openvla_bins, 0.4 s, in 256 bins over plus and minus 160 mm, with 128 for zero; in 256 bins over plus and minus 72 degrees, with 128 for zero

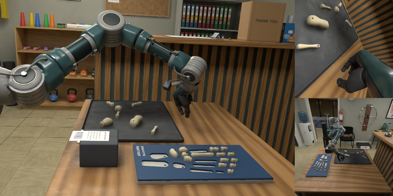R 145 60 1100, 23 90 37, -41 -25 88, 9, tips 15 30 124, 15 64 125, 6 43 74, -9 40 66, -21 39 60. Base. Camera 413, 6 -97 -26

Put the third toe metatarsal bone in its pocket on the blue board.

80 106 206 127 115 128 25 128 128 128 128 128 128 128 128 128 128 128 128 128 128 128 128 128 128
